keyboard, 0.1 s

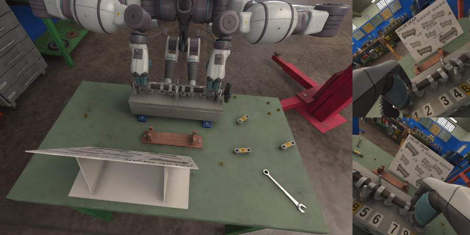R -121 507 568, 1 100 3, -9 3 -99, 5, tips 22 39 153, 24 73 155, 9 55 79. L 158 506 546, 1 100 2, 9 -2 100, 5, tips 22 -40 153, 24 -75 155, 9 -55 79. Base. Camera 651, 2 79 61, 100 -3 0

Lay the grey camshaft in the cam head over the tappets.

R> f1 i1 x5 thumb 1 1 0 L> f1 i1 x5
